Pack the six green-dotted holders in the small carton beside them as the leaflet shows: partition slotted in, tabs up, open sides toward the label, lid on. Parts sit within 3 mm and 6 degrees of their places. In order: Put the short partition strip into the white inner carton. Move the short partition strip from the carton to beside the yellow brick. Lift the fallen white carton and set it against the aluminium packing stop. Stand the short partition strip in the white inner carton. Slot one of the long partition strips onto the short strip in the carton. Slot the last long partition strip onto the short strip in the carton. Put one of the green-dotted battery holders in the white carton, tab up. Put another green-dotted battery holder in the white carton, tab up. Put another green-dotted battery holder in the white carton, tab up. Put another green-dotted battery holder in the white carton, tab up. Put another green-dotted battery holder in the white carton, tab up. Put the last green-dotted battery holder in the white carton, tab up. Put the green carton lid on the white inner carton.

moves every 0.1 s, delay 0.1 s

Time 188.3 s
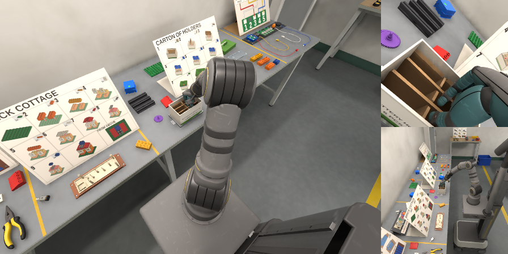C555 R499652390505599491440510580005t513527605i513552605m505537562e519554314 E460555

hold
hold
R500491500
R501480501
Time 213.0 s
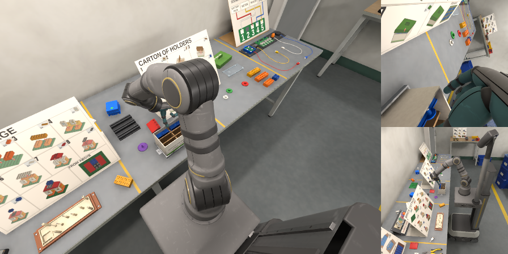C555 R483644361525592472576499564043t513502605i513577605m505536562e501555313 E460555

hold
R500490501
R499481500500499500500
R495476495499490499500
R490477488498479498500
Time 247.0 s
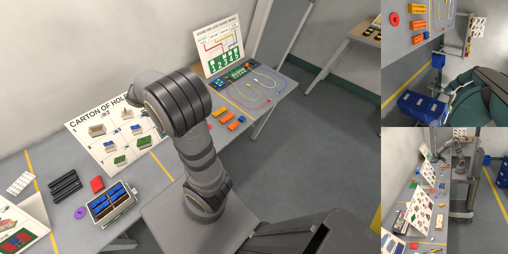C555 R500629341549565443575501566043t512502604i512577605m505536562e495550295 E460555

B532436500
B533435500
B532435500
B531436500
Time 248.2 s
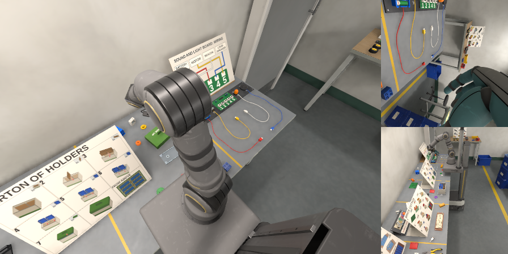C555 R500629341549565442575502566043t512502604i512577605m505536562e496550297 E460555

hold
hold
hold
hold
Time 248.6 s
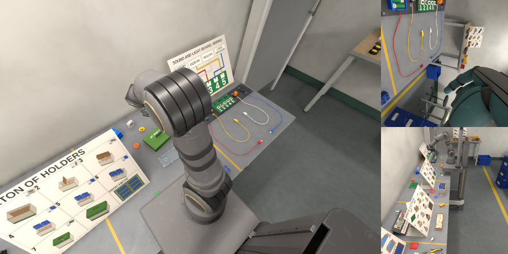C555 R500629341549565443575501566043t512502604i512577605m505536562e496550298 E460555

hold
R490497507502496502500
R477493514504492504500
R461488524506486507500
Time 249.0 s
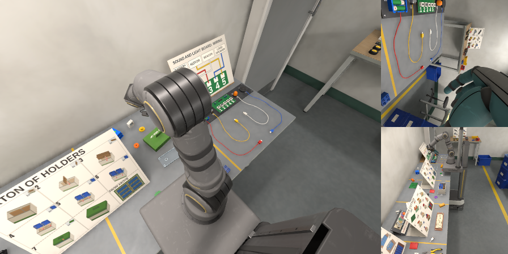C555 R498629342550567445573501568043t512502604i512577605m505536562e496550298 E460555

R451486531508482509500
R443484535508479511500
R440483537508477512500
R437485537508475513500
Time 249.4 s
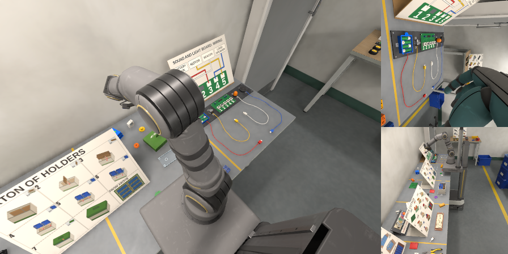C555 R481624353552577462557502582043t512502604i512577605m505536562e493551298 E460555

R436488535508474515500
R435493533507472517500
R435498530506471519500
R435504527504469520500
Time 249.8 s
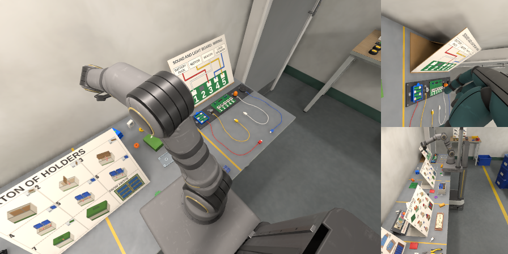C555 R458621366546588485527502596043t512502604i512577605m505536562e489553299 E460555

R437509523503468521500
R440516518501468522500
R444522513499468522500
R448530507496468522500
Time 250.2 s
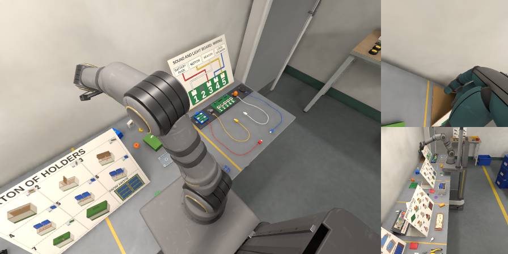C555 R435625374525597501489501599043t512502604i512577605m505536562e487554301 E460555

R451536502494467521500
R455543497492467520500
R459549492490468520500
R464556486488469518500
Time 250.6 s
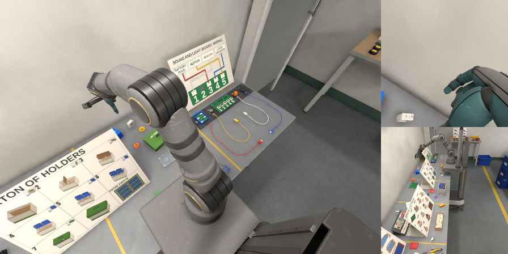C555 R417638374501600498450502587043t512502604i512577605m505536562e486556307 E460555

R468560481487470517500
R472561478486471515500
R474558477486473514500
R479547481488478512500
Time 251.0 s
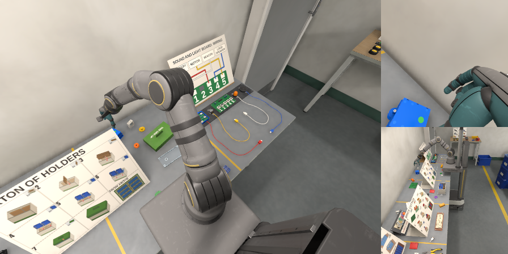C555 R403662366486596478420502559043t512502604i512577605m505536562e491574332 E460555

R485535486491484509500
R492520492494491505500
R497510496
hold
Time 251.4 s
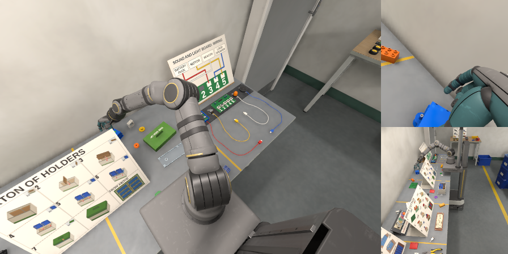C555 R399671362483593468412501547043t512502604i512577605m505536562e494588341 E460555

hold
R501500500500500501500
hold
hold
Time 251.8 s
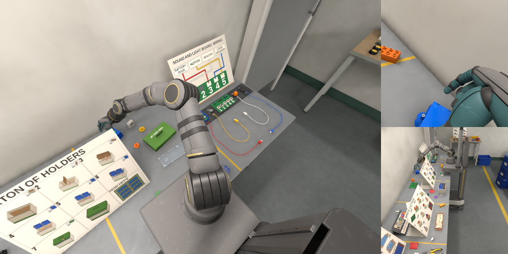C555 R399671361482593467412500547043t512502604i512577605m505536562e495589342 E460555

R500510500
R499521499
R499526499
R499523500
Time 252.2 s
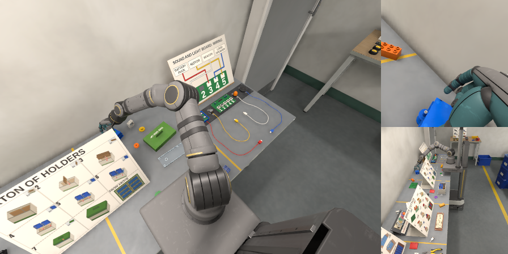C555 R399677361482593467412500547043t512502604i512577605m505536562e494593343 E460555

R500517500
R500512500
R500506500
hold
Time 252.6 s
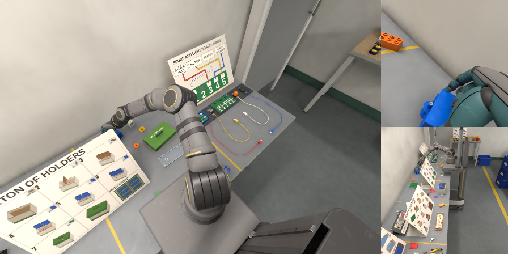C555 R399682361482593467412500547043t512502604i512577605m505536562e493597343 E460555

hold
hold
Rt500506501i500493501
hold
hold
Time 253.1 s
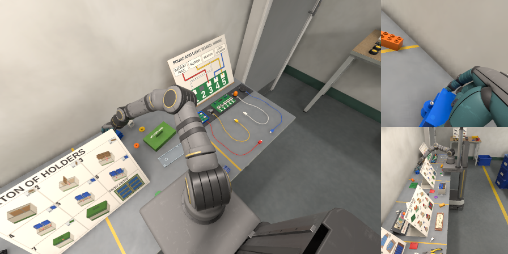C555 R399682361482593467412500547038t513504605i512574605m505536562e493597343 E460555

Rt500501500i501499500
Rm500500499
Rm500500498
R501495501
R502487502i500498500
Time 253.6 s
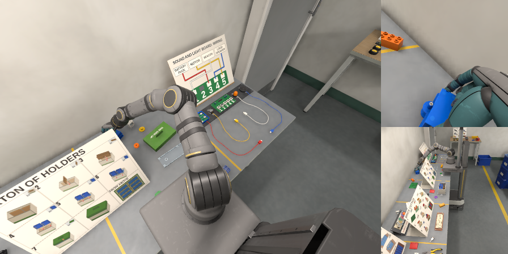C555 R399682361482593467412500547039t513504605i513574605m505536561e493597343 E460555

R503478504
R503471506t501502500m500500499
R504464507e510484498
R503457507500499500500
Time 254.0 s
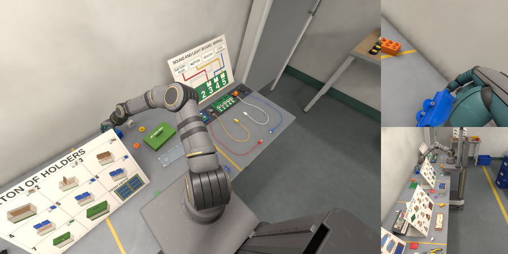C555 R400676362482593467412500547039t513504604i513574605m505536560e494593343 E460555

R503450504500498500500t500502500i500498500
R501443498500496500500
R500436491500493500500t500502500
R499431484499489500500i500498500
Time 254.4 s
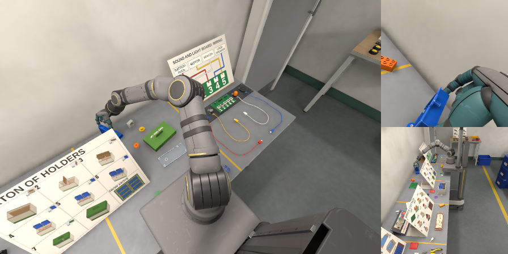C555 R400659364483593467411500545038t513505604i513574605m505536560e499585341 E460555

R499429480499485500500
R499428477499484500500
R500429474499483500500t500502500
R501430469499483500500
